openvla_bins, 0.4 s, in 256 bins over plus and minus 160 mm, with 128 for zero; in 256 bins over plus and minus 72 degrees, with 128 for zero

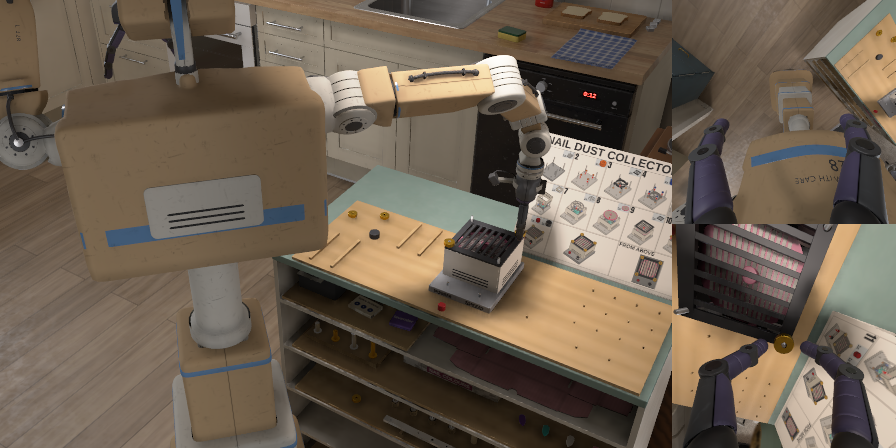R 433 10 1774, 1 83 56, 29 -54 79, 37, tips 0 -27 146, 0 27 146. L -381 -312 1517, 2 83 56, 98 -14 17, 126, tips 0 75 146, 0 -74 147. Base. Camera 1148, -2 -83 -56

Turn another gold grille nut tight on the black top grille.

128 132 130 128 121 123 58 128 131 128 128 124 128 128 128 128 128 128 128 255 128 128 128 128 128 128 128 128 128
